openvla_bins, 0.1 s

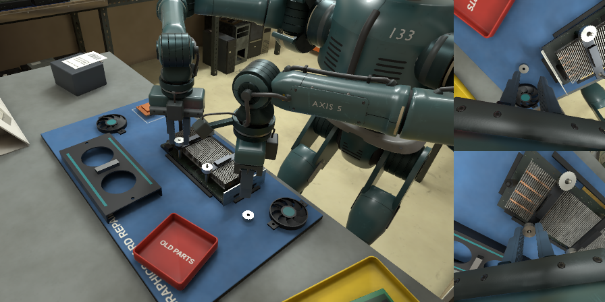R -109 -30 772, -5 78 63, 100 6 1, 21. L 37 62 640, -4 78 62, 11 -61 78, 30. Base. Camera 544, 5 -78 -63

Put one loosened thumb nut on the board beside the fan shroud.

128 127 127 128 128 128 0 127 127 129 128 128 128 71 128 128 128
